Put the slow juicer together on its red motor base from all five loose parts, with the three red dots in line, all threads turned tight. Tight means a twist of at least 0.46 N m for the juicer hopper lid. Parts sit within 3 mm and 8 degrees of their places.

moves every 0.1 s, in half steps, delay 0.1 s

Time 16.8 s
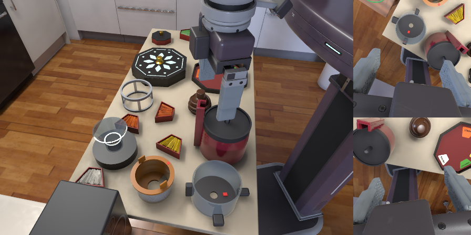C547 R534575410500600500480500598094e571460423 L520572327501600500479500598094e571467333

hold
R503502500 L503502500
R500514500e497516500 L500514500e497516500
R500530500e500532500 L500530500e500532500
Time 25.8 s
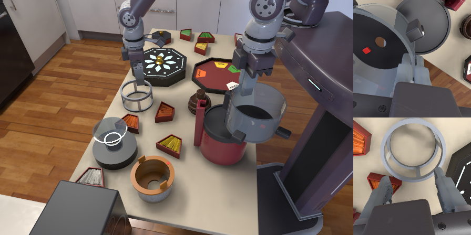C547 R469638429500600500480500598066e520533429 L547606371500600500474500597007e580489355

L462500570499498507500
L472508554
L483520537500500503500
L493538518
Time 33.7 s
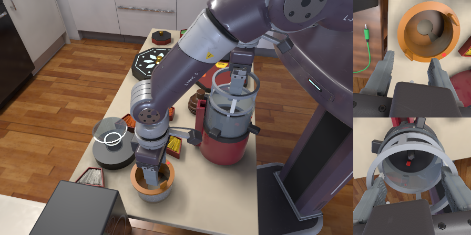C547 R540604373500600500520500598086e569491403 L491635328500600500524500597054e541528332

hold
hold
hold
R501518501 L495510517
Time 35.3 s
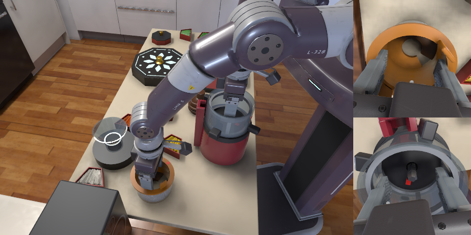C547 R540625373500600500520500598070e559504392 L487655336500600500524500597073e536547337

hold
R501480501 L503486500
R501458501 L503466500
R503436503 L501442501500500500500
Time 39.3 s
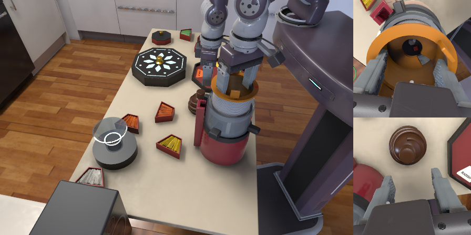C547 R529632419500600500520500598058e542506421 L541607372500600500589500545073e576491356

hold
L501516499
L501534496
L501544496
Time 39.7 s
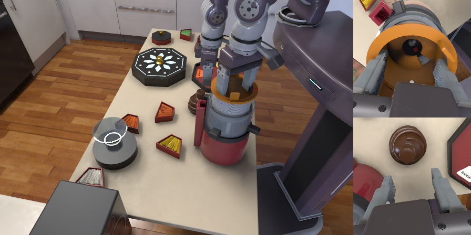C547 R529632419500600500520500598058e542506421 L541610372500600500589500545073e575492357

L501544499
L503536500
L503524500
L503514500
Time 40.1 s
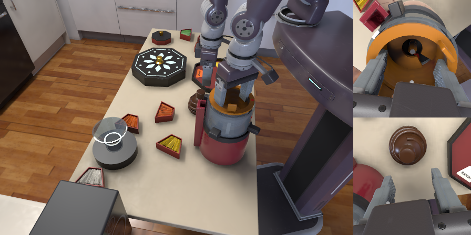C547 R529632419500600500520500598058e542506421 L541619372500600500589500545073e569497359

L503508500
L501508499
L501508499
hold
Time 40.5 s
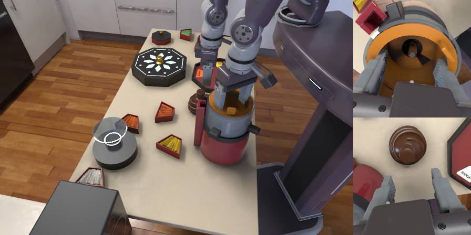C547 R529632419500600500520500598058e542506421 L541621372500600500589500545073e567499360

hold
R493518499 L503504500
R483536497 L503508500500500500490
R477548497 L503510500500500500490
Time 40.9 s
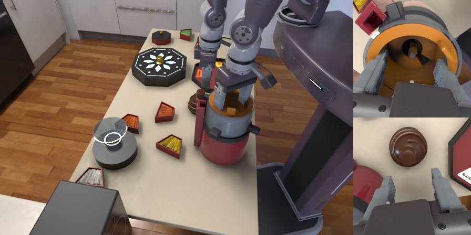C547 R528636419500600500520500598058e538510421 L541622372500600500589500545063e567500361

R480552497 L501506499501500501495
R490550499
R500542500
R503532500 L503498500
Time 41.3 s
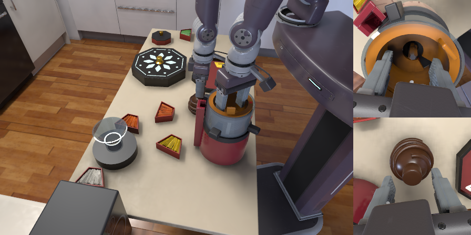C547 R524646419501600500520500598058e533518420 L541623372500600500589500545058e566501361

R504524499500500500460
R501514499499500501460
R501506499499500501460
R501500499500500500469
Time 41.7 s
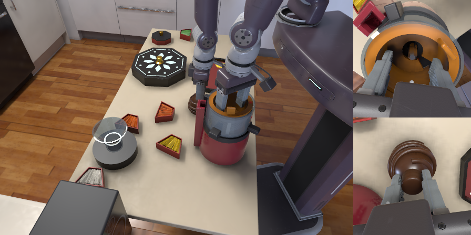C547 R525651419500600500520500598031e531524419 L541623372500600500589500545058e566501361

hold
hold
hold
hold
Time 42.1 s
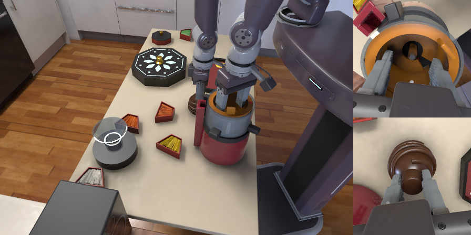C547 R524651419500600500520500598031e531524419 L541623372500600500589500545058e566501361

R503480500 L503480500
R503458500 L503458500
R503438500 L504442499
R503424500 L504432496
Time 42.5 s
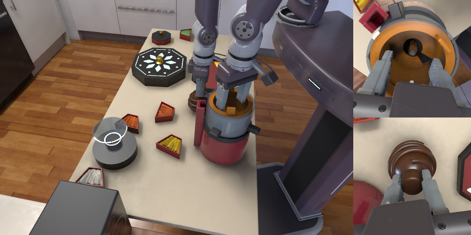C547 R524645419500600500520500598031e532520420 L541617372500600500589500545058e569498360

R503406497500498500500 L501416490
R503396494500496500500 L501408479
R504390487500494500500 L498414453
R505390483500494500500 L495432428
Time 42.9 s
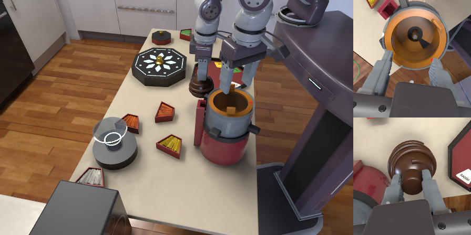C547 R525625418500600500518500598031e543504421 L541599369499600500589500545058e580488353

R508392474500494500500 L492458408
R511396466500494500500 L492480397
R515402453500492500500 L491496393
R522410440500492500500 L491504393
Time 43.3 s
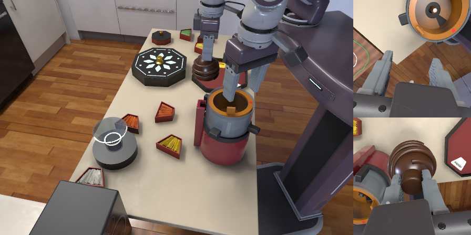C547 R527603413500600500513500599031e561489422 L539592349500600501589500545058e587483344

R526428425499492499500 L492514397
R532444411499490499500 L493522404
R534462402497490500500 L495530434
R537476399497490500500 L498530465
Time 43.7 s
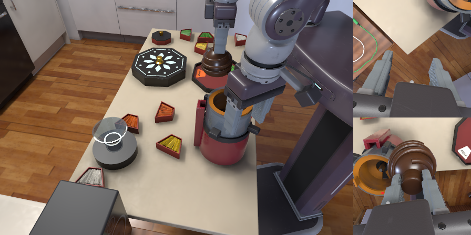C547 R533589396500600501507499600031e574483420 L538595329500600502589499545058e584485335

R537488399499490499500 L501520487
R534498405499490499500 L500506497497500500500
R525512432497492500500 L503500500
R517522463497494500500
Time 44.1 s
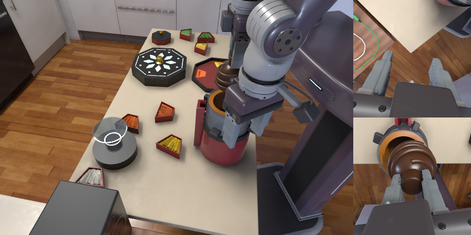C547 R540588376500600501500499600031e576483412 L537599326500600500589500545058e580487333

R508516486
hold
hold
L501498501
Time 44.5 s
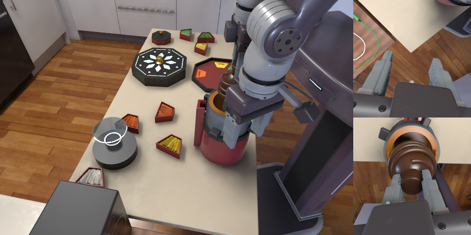C547 R541591373500600500498500600031e574485409 L537599326500600500589500545058e580487333

hold
hold
L503498503
L501498504
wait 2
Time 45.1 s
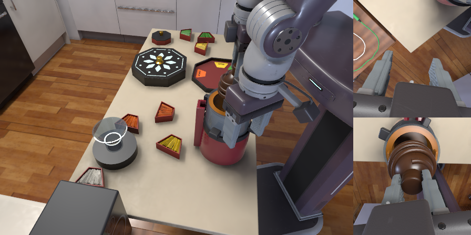C547 R541591373500600500498500600031e574485409 L537599326500600500589500545058e580487333

hold
R501514501
R499532501501502501500
R499546501
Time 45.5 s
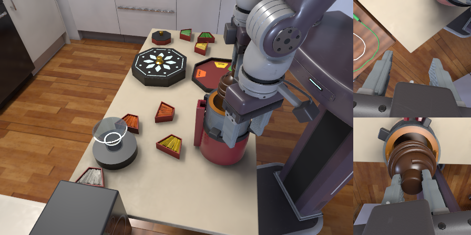C547 R541593373500600500498500600031e574485408 L537599326500600500589500545058e580487333

R501548501
R504548501
R504542501
R503532503
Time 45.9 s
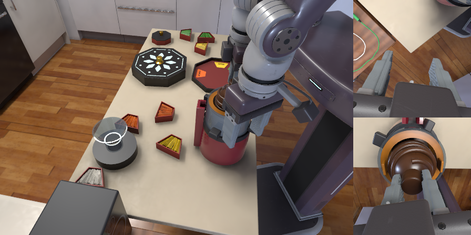C547 R540604373500600500499500600031e569490403 L537599326500600500589500545058e580487333

R501522501e483510486
R501516501e486506486 Le496498499
R501514501
hold
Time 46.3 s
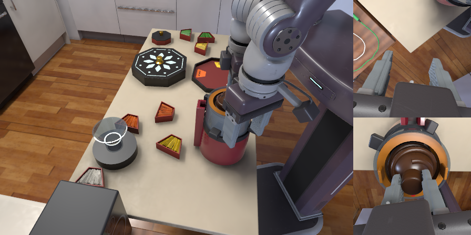C547 R540610373500600500499500600031e565493399 L537599326500600500589500545058e580486333

hold
hold
hold
R501512501
R501526501
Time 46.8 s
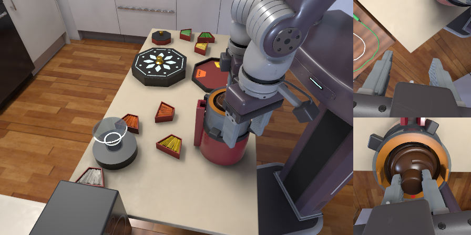C547 R540610373500600500499500600031e565493398 L537599326500600500589500545058e580486333

R501526501
R501520501500500500519
R503512503
hold
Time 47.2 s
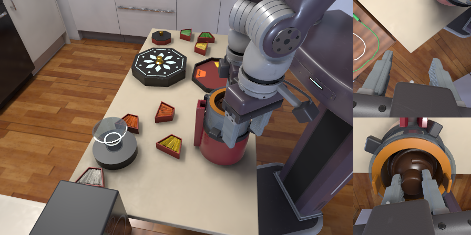C547 R540615373500600500499500600036e562496396 L537599326500600500589500545058e580486333

hold
hold
hold
R501494501
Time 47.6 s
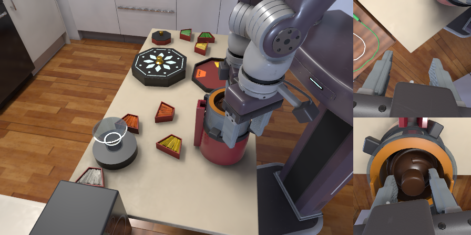C547 R540617373500600500499500600050e562497395 L537599326500600500589500545058e580486333

R501476501
R501454501
R503426500
R503408500
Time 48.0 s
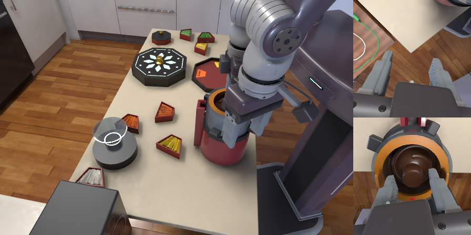C547 R540610373500600500499500600050e564494398 L537599326500600500589500545058e580486333

R501404501
R501420501
R501466501
R501512501
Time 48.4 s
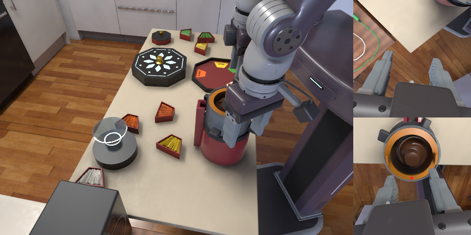C547 R541592373500600500499500600050e573485407 L537599327500600500589500545058e580486333

R500522500
hold
hold
hold
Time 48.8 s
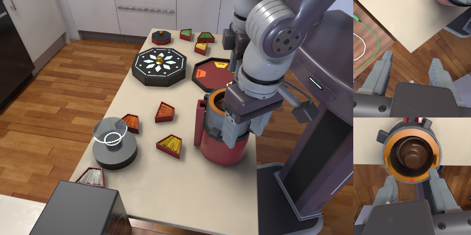C547 R540596373500600500499500600050e572486406 L537599326500600500589500545058e580486333

hold
hold
B500498504
B501493515
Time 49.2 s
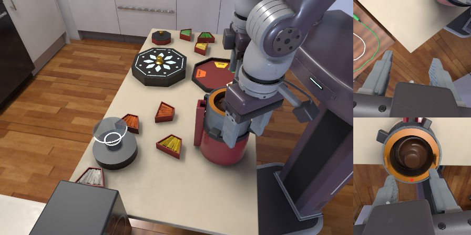C547 R540595373500600500499500600050e572486406 L537599326500600500589500545058e580486333

B503487531
B506480547
B507475559
B508471566
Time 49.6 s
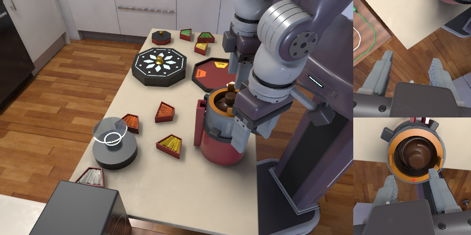C547 R540595370500600500488500599050e568486407 L542599324500600500584500554058e582486335

B508470570
B508470570
B507473564
B506477553
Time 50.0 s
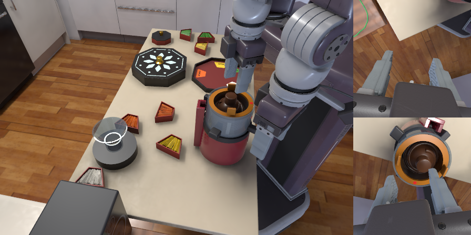C547 R538595366500600500468500595050e559486407 L549599321500600500571500570058e587486340

B504482540
B503489525
hold
hold
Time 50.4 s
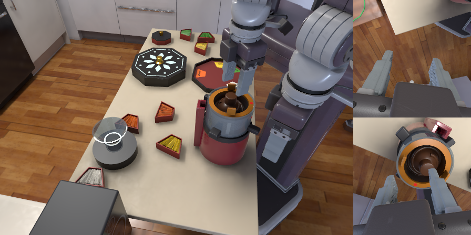C547 R537595364500600500458500591050e553486407 L553599320500600500563500577058e590486343

hold
hold
hold
hold
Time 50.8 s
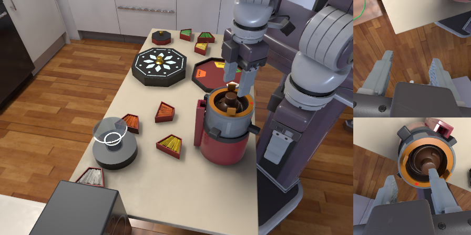C547 R538595363500600500458500591050e553486407 L554599320500600500563500577058e590486343

hold
hold
R499468501500500500460
R489438503500500500460
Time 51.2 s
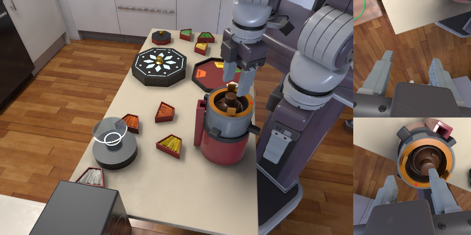C547 R538595364500600500458500591050e553486406 L554599320500600500563500577058e590486343

R460432506500500500460
R429448509500500500486
R407484509
R400522508
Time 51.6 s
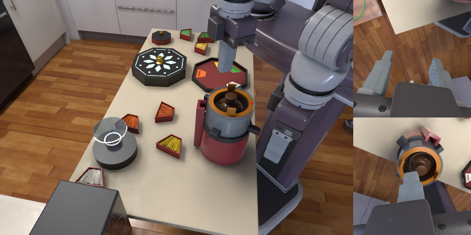C547 R525583365500600500459500591000e550483412 L554599320500600500563500577058e590486343

R400546508
R404558509
R408562511
R411564511
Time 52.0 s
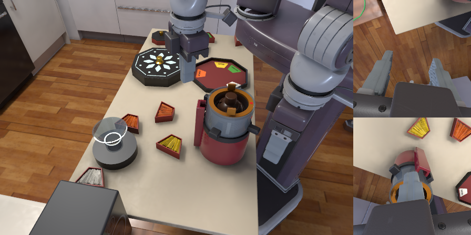C547 R506593366501600501459500591000e540489407 L554599320500600500563500577058e590486343

R410564509
R410564509
R410566509
R411566511
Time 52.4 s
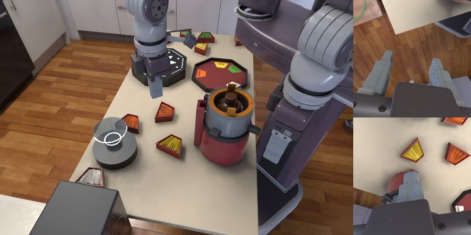C547 R487607367501600501458500591000e525500401 L554599320500600500563500577058e590486343

R412566509
R412568509
R417572508
R425572508
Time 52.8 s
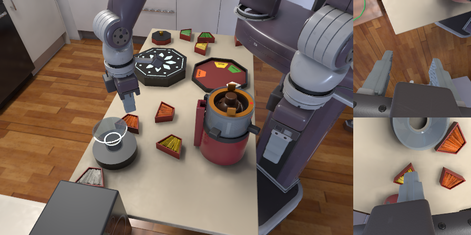C547 R468621369501600501458499591000e511515398 L554599320500600500563500577058e590486343

R449560506
R473546504
R492524503
R500508503499500501500
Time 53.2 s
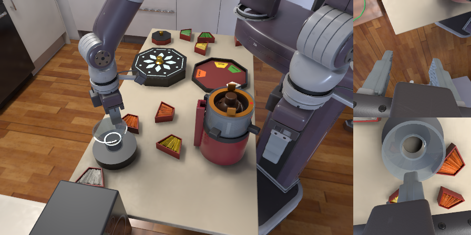C547 R459633370500600501459499591000e503529398 L553599320500600500563500577058e590486343

hold
R503498500
hold
hold
R482506499
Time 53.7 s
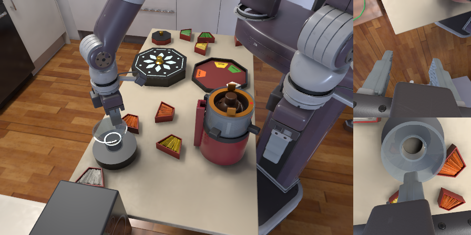C547 R459633369500600500459500591000e503530398 L554599320500600500563500577058e590486343

R465514496
R467530496
R482544499
R493552501
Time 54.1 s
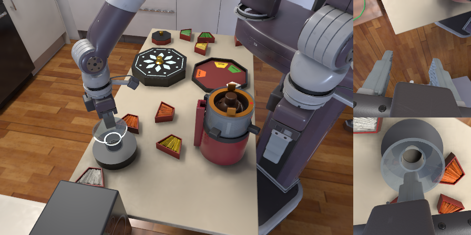C547 R453637369500600501458500591000e500537397 L554599320500600500563500577058e590486343

R499552501
R501550501
R503546500
R501538501
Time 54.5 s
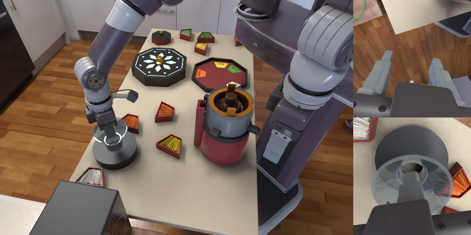C547 R452648369500600501459500591000e498547397 L554599320500600500563500577058e590486344

R501526501499500501522
R501512501
R503504500
hold
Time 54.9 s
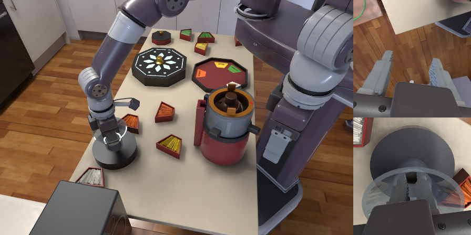C547 R452654369500600500459500591017e498553397 L554599320500600500563500577058e590486343

hold
hold
hold
R503482503
R503460503
